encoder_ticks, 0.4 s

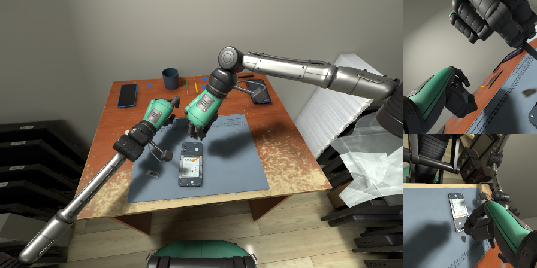R joints 91 28 -94 85 118 -72 -87, 461 -4 848, 10 3 -99, -70 71 -5, 0, tips 13 38 125, 21 48 122, 4 54 123, -9 33 67, -19 34 62. L joints 13 29 -27 104 -3 -8 23, 582 94 824, 73 -26 -63, -52 38 -76, 10, tips 17 -29 107, 18 -65 108, 6 -43 74, -10 -40 66, -21 -40 60. Torso joints 217. Base. Head 0 44. Camera 148 0 1258, 60 0 -80, 0 -100 0
3088,2364,983,3011,3387,1229,1061,0,13,38,125,21,48,122,4,54,123,-9,33,67,-19,34,62,2198,2377,1745,3234,2009,1959,2308,10,17,-29,107,18,-65,108,6,-43,74,-10,-40,66,-21,-40,60,217,0,0,2048,2050,2548

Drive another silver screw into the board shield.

3087,2372,983,3021,3382,1243,1083,0,11,46,122,20,47,122,5,49,120,-9,33,67,-18,34,63,2198,2377,1746,3235,2009,1959,2308,10,17,-28,107,18,-65,108,6,-43,74,-10,-40,65,-21,-40,60,217,0,0,2048,2050,2547
